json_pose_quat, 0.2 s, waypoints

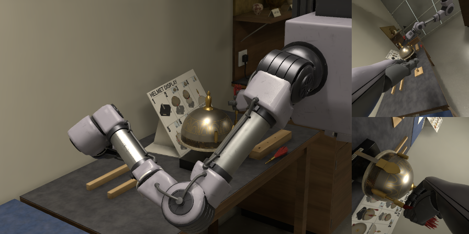R 548 -404 1036, 80 -54 -26, 56 83 0, 8, tips 15 33 124, 21 55 126, 5 57 125, -12 43 56, -28 40 51. L 459 311 1045, 6 -18 -98, -25 95 -19, 42, tips 69 -88 86, 30 -140 101, 5 -149 106, -20 -141 101, -44 -119 89. Base. Camera -460 1214 1674, 59 -73 -34, -78 -62 -3
{"right": {"position": [0.548, -0.404, 1.036], "rotation": [0.581, 0.232, 0.759, -0.180], "gripper": 0.008, "thumb": [0.015, 0.033, 0.124], "index": [0.021, 0.055, 0.126], "middle": [0.005, 0.057, 0.125], "ring": [-0.012, 0.043, 0.056], "little": [-0.028, 0.040, 0.051]}, "left": {"position": [0.459, 0.311, 1.045], "rotation": [0.018, -0.130, 0.987, -0.092], "gripper": 0.042, "thumb": [0.069, -0.088, 0.086], "index": [0.030, -0.140, 0.101], "middle": [0.005, -0.149, 0.106], "ring": [-0.020, -0.141, 0.101], "little": [-0.044, -0.119, 0.089]}, "base": [0.000, 0.000, 0.000]}

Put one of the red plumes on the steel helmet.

{"right": {"position": [0.548, -0.404, 1.031], "rotation": [0.582, 0.239, 0.756, -0.181], "gripper": 0.000, "thumb": [0.018, 0.054, 0.117], "index": [0.020, 0.044, 0.122], "middle": [0.005, 0.048, 0.121], "ring": [-0.012, 0.042, 0.056], "little": [-0.027, 0.039, 0.051]}, "left": {"rotation": [0.016, -0.131, 0.987, -0.092], "gripper": 0.041, "thumb": [0.069, -0.087, 0.087], "middle": [0.005, -0.149, 0.107], "ring": [-0.020, -0.141, 0.102], "little": [-0.043, -0.120, 0.088]}}
